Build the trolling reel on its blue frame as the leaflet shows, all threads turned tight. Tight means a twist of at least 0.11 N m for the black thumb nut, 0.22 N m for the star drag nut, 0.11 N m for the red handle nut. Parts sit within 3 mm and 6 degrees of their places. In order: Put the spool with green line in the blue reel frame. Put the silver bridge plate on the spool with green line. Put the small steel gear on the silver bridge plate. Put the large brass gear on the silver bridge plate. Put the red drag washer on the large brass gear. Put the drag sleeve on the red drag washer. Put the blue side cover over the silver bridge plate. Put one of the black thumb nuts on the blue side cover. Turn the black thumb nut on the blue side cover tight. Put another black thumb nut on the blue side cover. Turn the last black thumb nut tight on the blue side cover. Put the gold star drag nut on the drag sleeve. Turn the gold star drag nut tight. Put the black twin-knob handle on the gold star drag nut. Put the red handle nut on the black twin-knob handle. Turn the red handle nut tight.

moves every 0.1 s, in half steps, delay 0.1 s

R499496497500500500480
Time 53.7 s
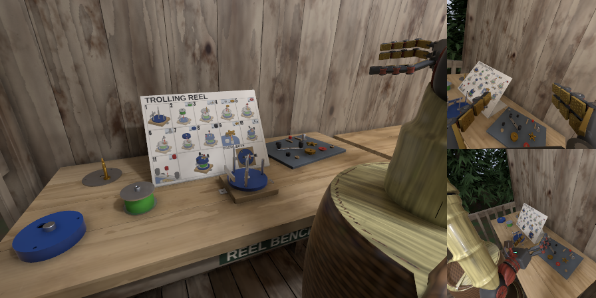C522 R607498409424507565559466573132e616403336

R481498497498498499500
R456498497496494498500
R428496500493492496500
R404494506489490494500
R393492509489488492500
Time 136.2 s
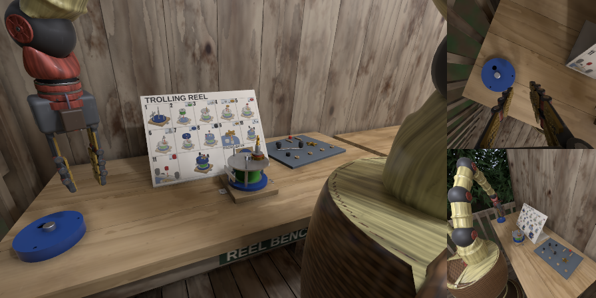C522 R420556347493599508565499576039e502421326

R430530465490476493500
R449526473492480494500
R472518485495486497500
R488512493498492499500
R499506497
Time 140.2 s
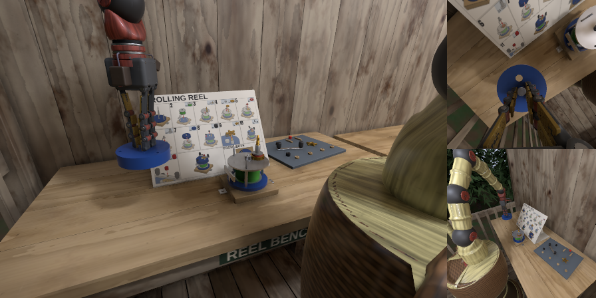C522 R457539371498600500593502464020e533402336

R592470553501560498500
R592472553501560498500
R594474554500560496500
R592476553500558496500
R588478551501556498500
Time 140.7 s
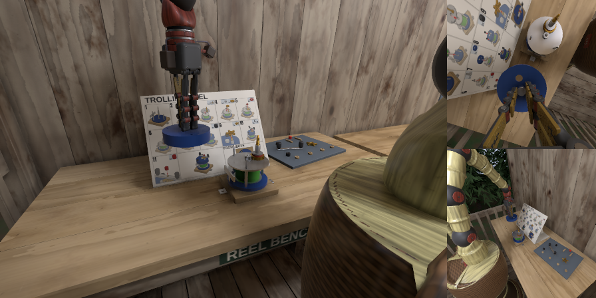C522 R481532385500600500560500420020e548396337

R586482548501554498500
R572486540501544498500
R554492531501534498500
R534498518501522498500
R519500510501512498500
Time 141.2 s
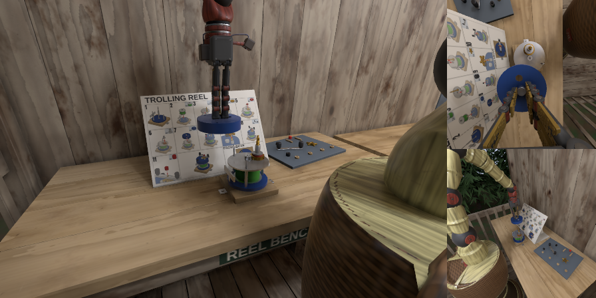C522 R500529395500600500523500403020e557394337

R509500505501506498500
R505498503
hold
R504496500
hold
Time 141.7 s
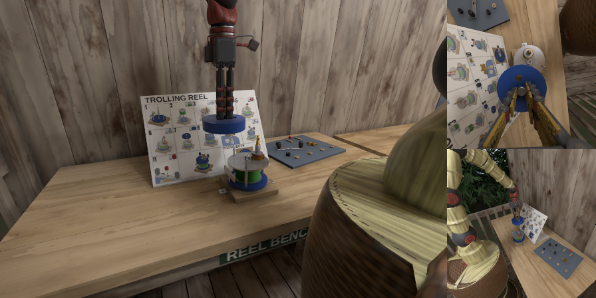C522 R501530396501600501519501402020e557394337

hold
R511502497
R520508492
R523510492
R519506494500502500500
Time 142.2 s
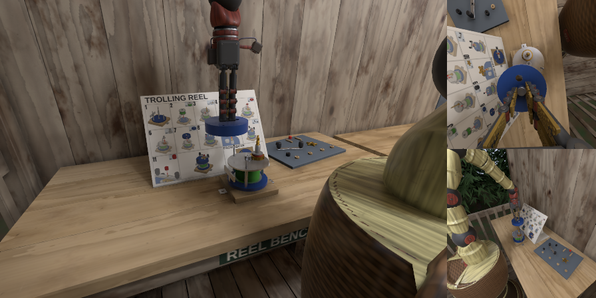C522 R504532395501600501519501402020e558394337

R514504496
R508500498
R505498498
hold
hold
R521498495
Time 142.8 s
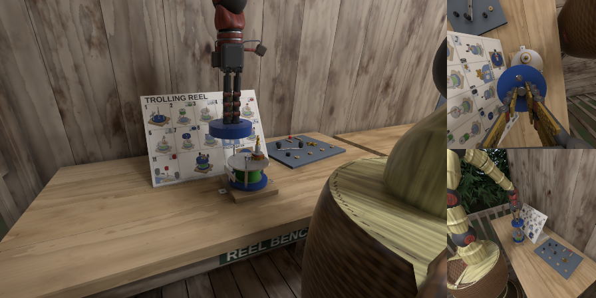C522 R505533395501600501518501402020e558394337

R539500491
R548500487
R549498488
R541498490
R531498494
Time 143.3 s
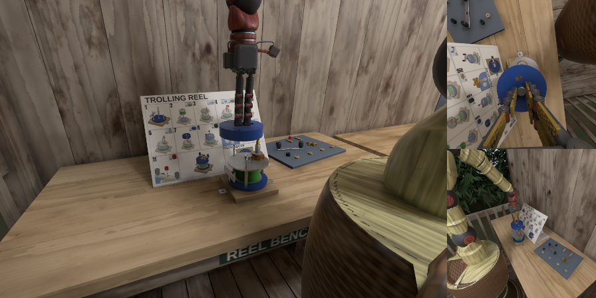C522 R515533392500600501518501402020e564392333

R520498497
R513498498
hold
R505498498
R505514498
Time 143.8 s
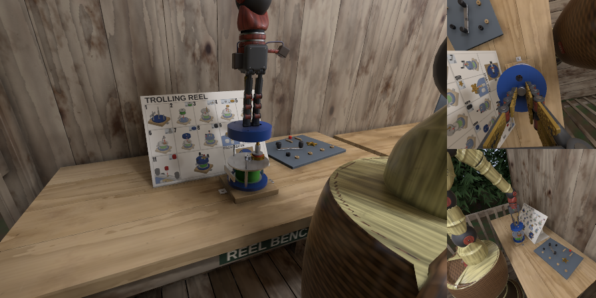C522 R519534391501600501518501402020e565392332

R505530498
R503540499
R502540501
R503540499
R504536497
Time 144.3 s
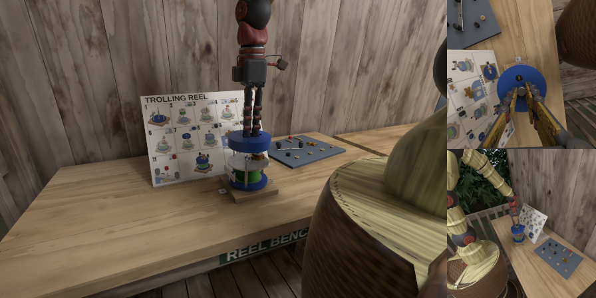C522 R519544391501600500518500402020e560395339

R504528497
R504522500
R504518500
R503514499
hold
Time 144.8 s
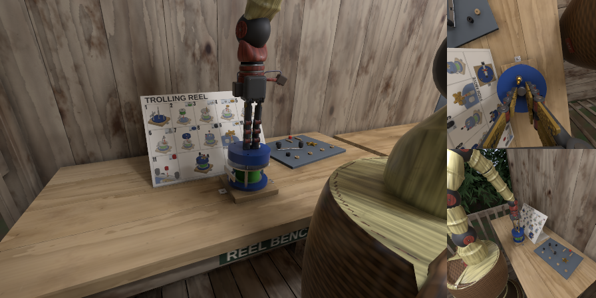C522 R519551391500600500518500402020e557397343

hold
R503500499
R503492499
R503488499
R504486497
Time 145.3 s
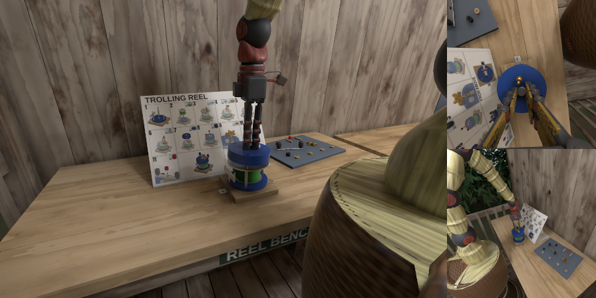C522 R519550391501600501518500402020e557397342

hold
R503492499
hold
hold
hold
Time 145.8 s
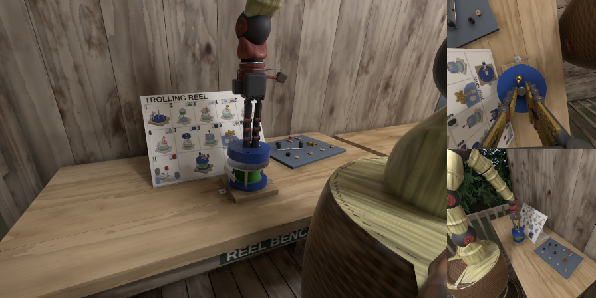C522 R519549391501600501518500402020e558396341

R503496499502498496500
R501498498505498491500
R501504498504498493500
R503510499
R504510500
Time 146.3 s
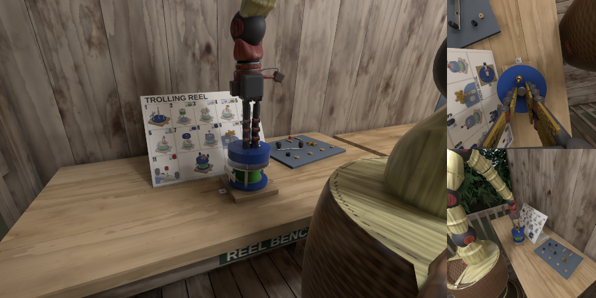C522 R518550391505600503520502402020e555397342

R504510500
R504512500
hold
hold
R503506499
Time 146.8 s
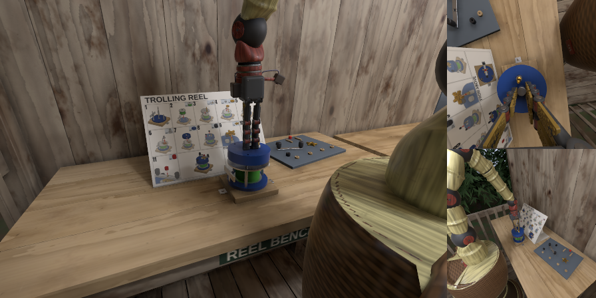C522 R518551391504600501520501402020e555398343

R503500499
R503498499
R502498496
hold
R504500497
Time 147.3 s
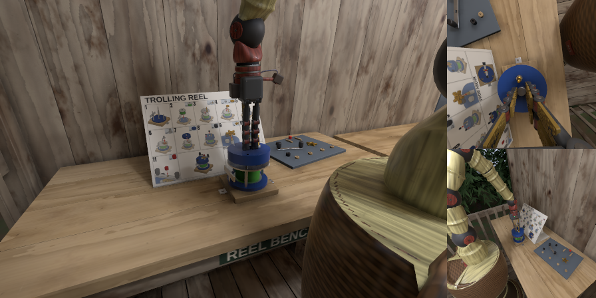C522 R518551391505600502520501402020e555398342

R506498497
R508496498
R509496500
hold
R508496502
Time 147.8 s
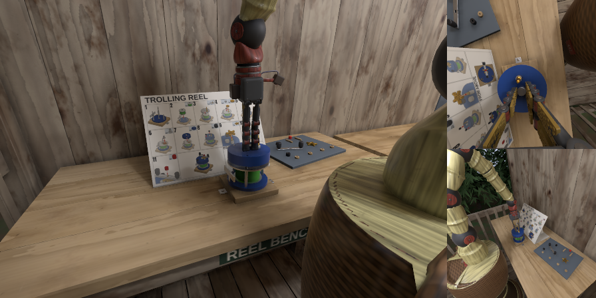C522 R518551391504600503520502402020e555397342

R505496503
hold
R504496502
R504500500
R504504500
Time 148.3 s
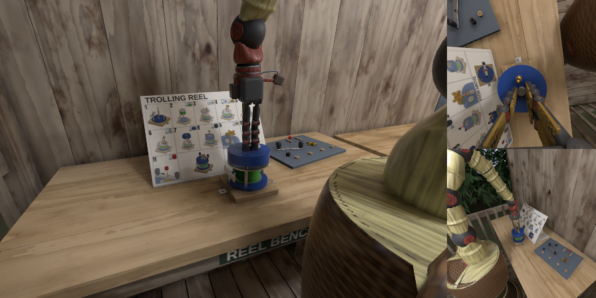C522 R518551391505600503520502402020e555398342

R505504498
hold
hold
hold
R504504500
R504510500
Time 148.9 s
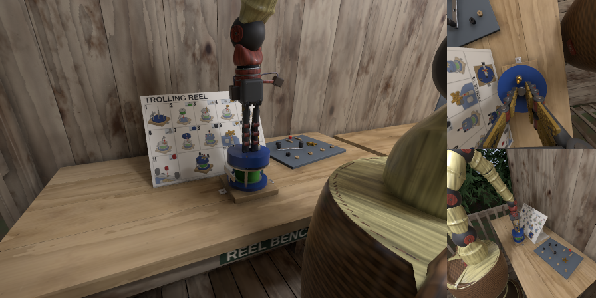C522 R518552391505600503520502402020e554398343

hold
hold
hold
R505500498498500499512
hold
hold
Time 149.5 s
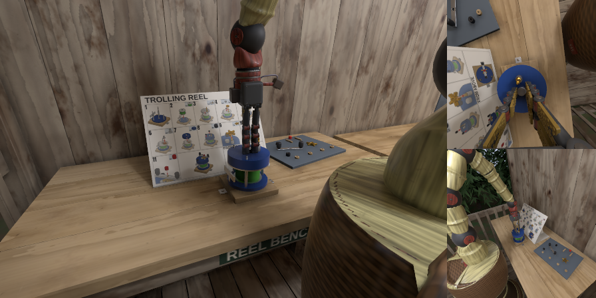C522 R518554391505600503520502402020e554399344

R504500500500500500500
hold
hold
R504484500
R504460500
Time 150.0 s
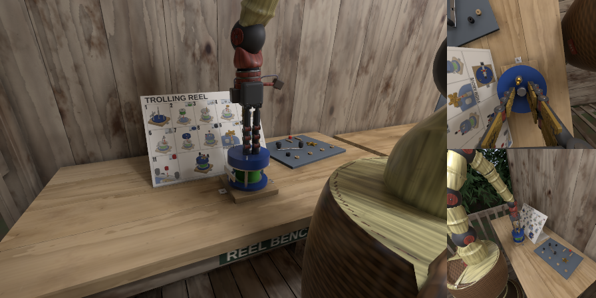C522 R519554391505600502520501402032e554398343

R507434504500498500500
R517420511500492500503
R536428530500486500503
R556452557499484502503
R569480575499482502503
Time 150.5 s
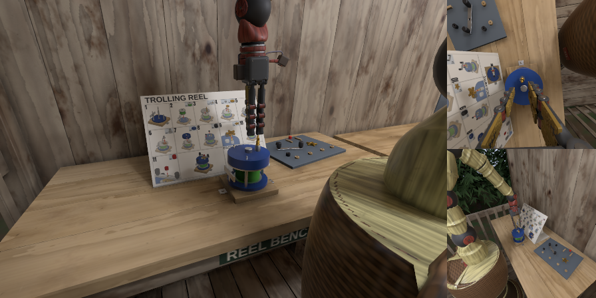C522 R524537395504600503527502404032e565393335

R570498585500480500503
R570510587500480500500
R566516585500480500500
R563520586501480498500
R558524587503480499500
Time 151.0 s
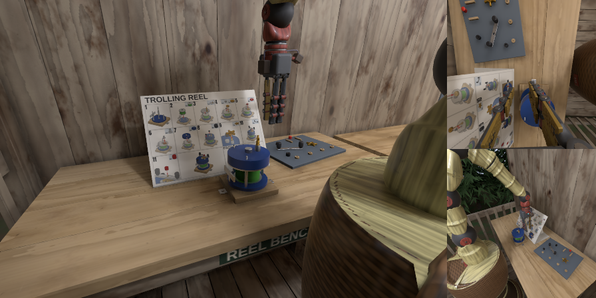C522 R542539418502600501544500410035e567396349

R552530589502480501500
R550534590502480501500
R544538591503478499500
R540540591503480499500
R535542591500480500500
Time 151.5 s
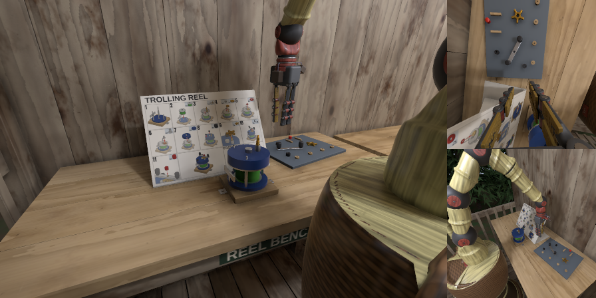C522 R555548443501600501560500420035e570407371

R532546589500480500500
R525550586503480499500
R518552582503480499500
R513548570502484501500
R507542551502488501500
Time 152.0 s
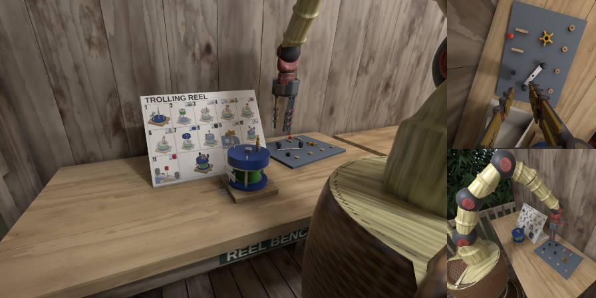C522 R562562466500600499574499433035e571423391

R502532530503490499500
R500520513503494499500
R500508504
R500502500502498501500
hold
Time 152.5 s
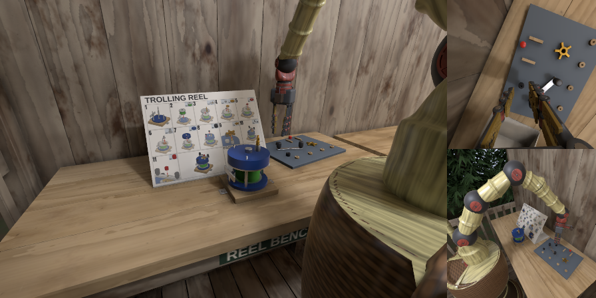C522 R563568473500600499578500437035e571428396

hold
R499498497
hold
hold
hold
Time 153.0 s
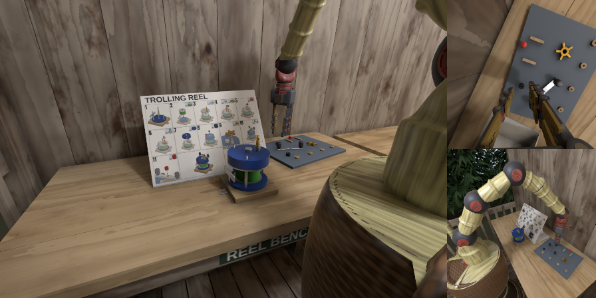C522 R563569473500600500578500438035e571428396

hold
R498496495
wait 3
R497514496
R497532494
R497540494
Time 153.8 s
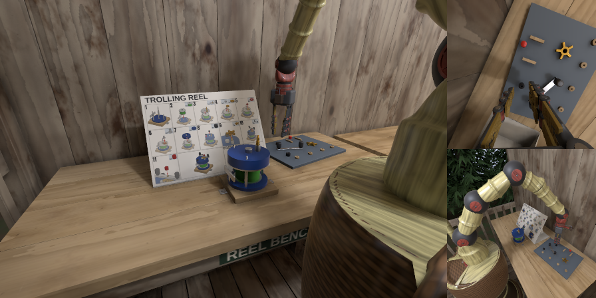C522 R563571472500600499578500438035e571430397

R497536496503500499473
R499528497
R500518496
R499508497500500500500
R499500497
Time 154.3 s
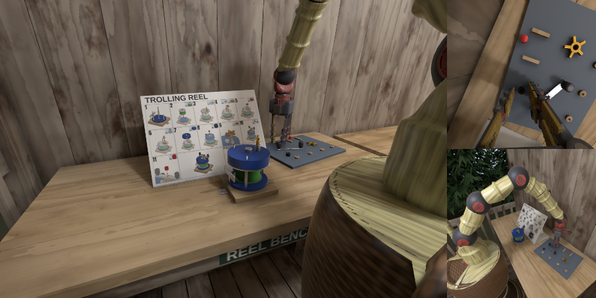C522 R562580472500600500578500438028e570434400

hold
hold
hold
hold
R500474496500496500500
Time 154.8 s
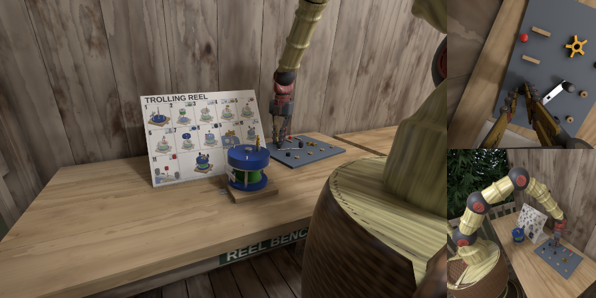C522 R562580472500600500578500438016e570434400

R502450488500492500500
R508434464500484500500
R514432435500476500500
R517436416500472500500
R514446405498470499500
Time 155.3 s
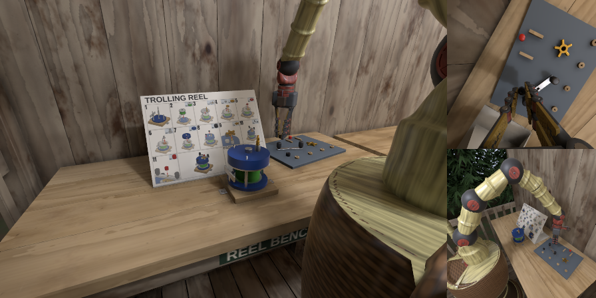C522 R564567463500600501586501450016e572419387

R507456402498470499500
R501460401498470499500
R495464398498470499500
R490466395496470500500
R480468397496470500500
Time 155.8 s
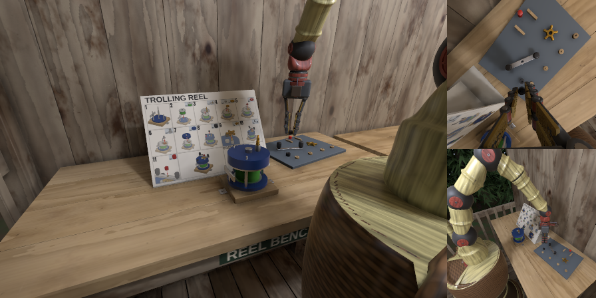C522 R565556436500600501597501476016e573405366

R473472397497470501500
R466474398498468499500
R459474402498468499500
R450476406497470501500
R444480409497470501500
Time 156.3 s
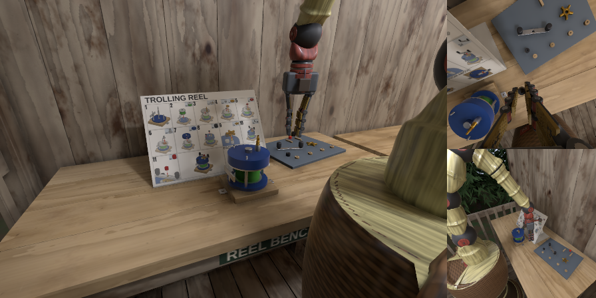C522 R555549410501600501600499505016e571396345

R437484414497470501500
R429486420496470503500
R422486425496470503500
R418488432498470504500
R416494440498470504500
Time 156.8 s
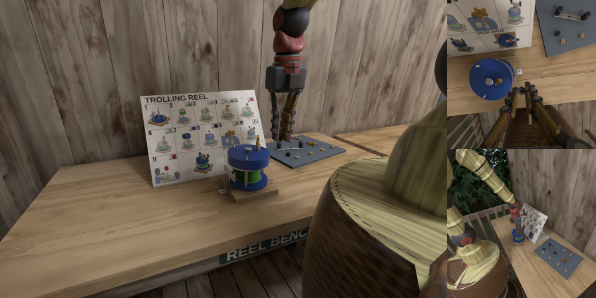C522 R536545388501600501595499532016e568393332

R419498448496472503500
R431500463496478503500
R447502476496484503500
R467504485498490504500
R484504492499494502500
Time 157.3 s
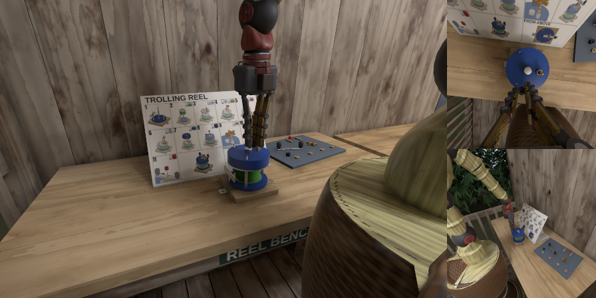C522 R517545378501600500586500551016e562394331

R495500497
R498500499
hold
hold
hold
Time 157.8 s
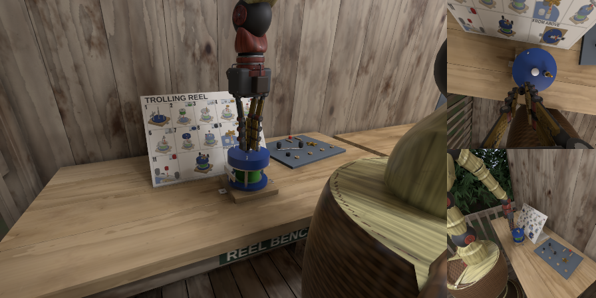C522 R516546378500600500585500553016e561394332

hold
hold
R504498500
R506498501
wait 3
R503508499
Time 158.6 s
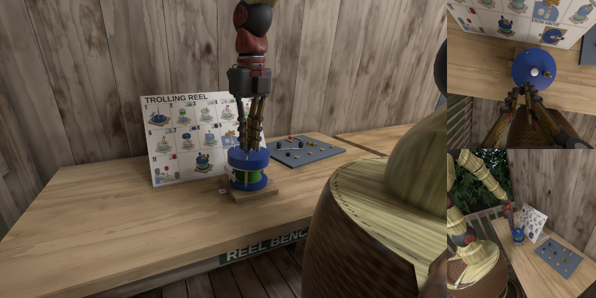C522 R516546378500600500585500553016e561395332

R504518500
R504516500
R502508501
hold
R503498499
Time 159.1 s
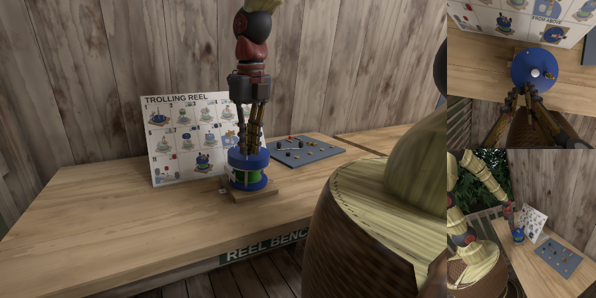C522 R516550378500600499585500553016e559396335

hold
hold
hold
R503504499
R503512499
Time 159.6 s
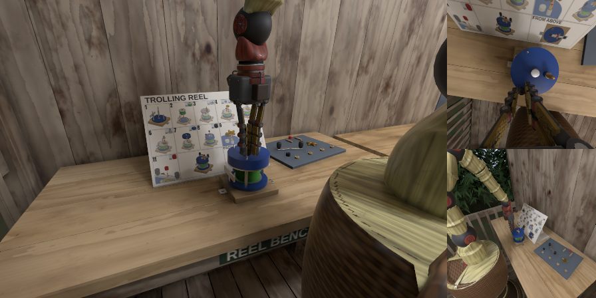C522 R516551378500600500585500553016e558396335

R503514499
R505512498
R505506498
hold
hold
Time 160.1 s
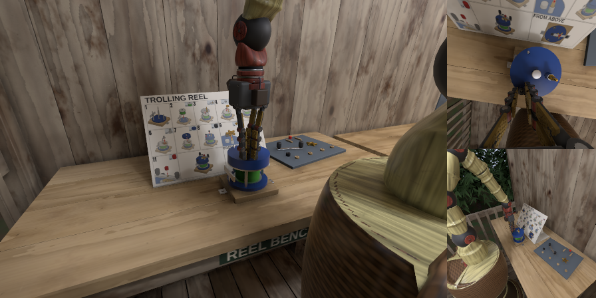C522 R516553378500600500585500553016e557397336

R505502498500546500500
R505502498500592500500
R505502498498608499500
R504502500498610499500
R504502500498612499500
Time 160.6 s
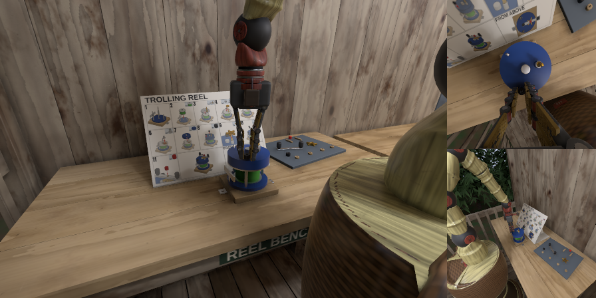C522 R516553378500600500598500481015e557397336

R504502500498612499500
R504502500498612499500
R506502501498612499500
R507502499498612499500e491500509
R507502499498612499500
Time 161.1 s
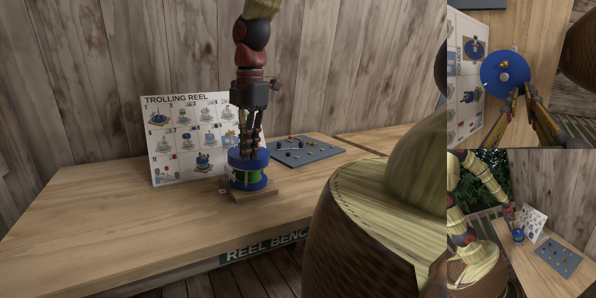C522 R516553378500600500533500406015e557397337

R507502499498610499500
R507500499498610499500
R507500499498612499500
R507500499498612499500
R508500498498612499500
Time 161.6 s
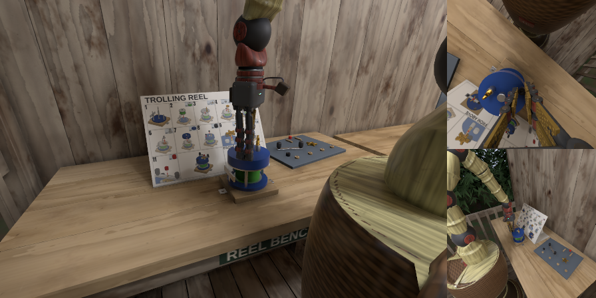C522 R516553379499600500435499424015e557397337

R508500498498612499500
R508500498498612499500
R508500498498612499500
R508500498498612499500
R508500498498612499500
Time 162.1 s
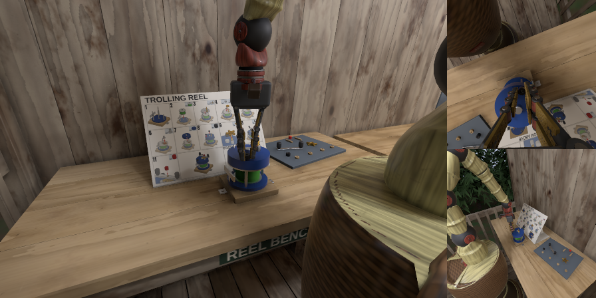C522 R516553378500600500402500518015e557397337

R506500497498612499500
R506500497498610499500
R506500497497610501500
R506498497497612501500
R506498497498612499500
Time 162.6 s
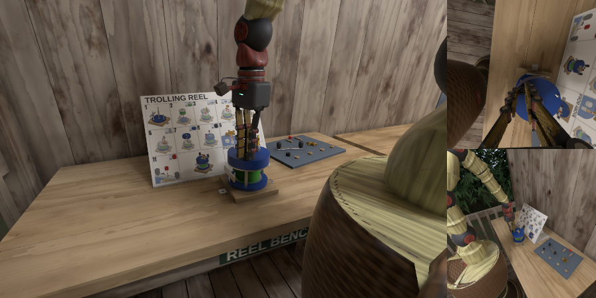C522 R516553378499600500466500594015e557397337

R506498497498612499511
R506498497498612499500
R506498497496604498500
R505498498496566498500
hold
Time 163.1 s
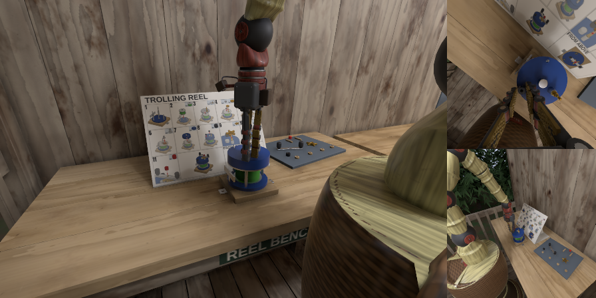C522 R517553378500600499552501585027e557397337

R501498498
hold
hold
hold
R504496500502454501500
R504496500502408501500
